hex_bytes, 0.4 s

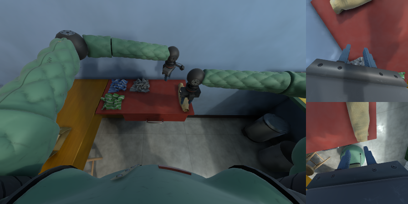R 220 546 423, 0 100 0, 100 0 0, 40. L 113 516 642, 0 99 17, -59 14 -80, 39. Base. Head 0 52. Camera 1429, 0 79 61, 100 0 0

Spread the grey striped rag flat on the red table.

85076E7A48057FA7ABA286839997A07AA7E44C6A61800800800800800
